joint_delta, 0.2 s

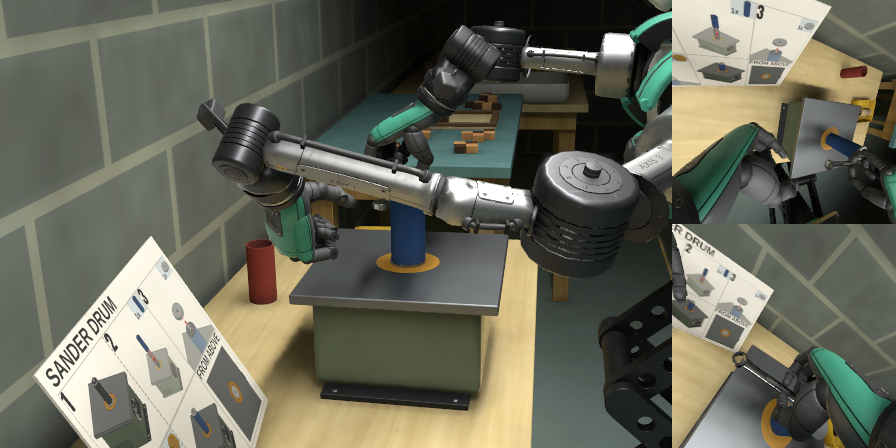R joints 103 9 -84 102 59 -99 91, 456 97 304, 1 -1 -100, 100 -4 1, 1, tips 18 34 106, 18 58 108, 6 43 68, -10 41 61, -21 38 54. L joints 77 60 -53 67 119 -107 60, 489 303 327, -52 -83 -21, -43 4 90, 20, tips 15 -23 124, 15 -71 125, 6 -43 75, -10 -40 66, -21 -39 60. Torso joints 235. Base. Camera 237 1272 633, 24 -92 -30, -97 -24 -4

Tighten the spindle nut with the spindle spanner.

R497497497499496500503499t500503498i501498499m500500500r500500500l500500500 L497488492481520486593501t499500500i500500500m500500499r499500500l500500500 B500500500
